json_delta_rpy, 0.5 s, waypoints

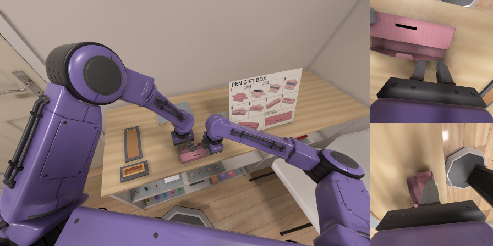R 427 -66 817, 1 0 -100, -91 -42 -1, 0. L 447 67 801, 1 0 -100, -42 91 0, 30. Base. Head 8 52. Camera 123 11 1412, 61 9 -79, 14 -99 0

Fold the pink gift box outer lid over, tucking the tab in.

{"right": {"position": {"x": -0.1, "y": -1.0, "z": -9.1}, "rotation": {"roll": -0.1, "pitch": 0.4, "yaw": 0.4}}, "left": {"position": {"x": -10.3, "y": -5.6, "z": 13.3}, "rotation": {"roll": -0.1, "pitch": 0.3, "yaw": -0.1}}}
